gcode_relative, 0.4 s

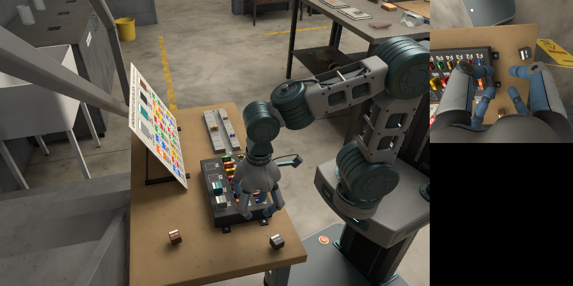R 444 -15 104, 2 0 -100, 90 44 1, 49, tips 0 -34 157, 34 0 157, 0 34 157, -34 0 158. Base. Camera 760 437 745, -33 -71 -62, -89 46 -5

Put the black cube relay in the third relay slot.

G91 G1 X-16.6 Y60.1 Z-10.1 A0.0 B0.6 C-22.6 S49.6
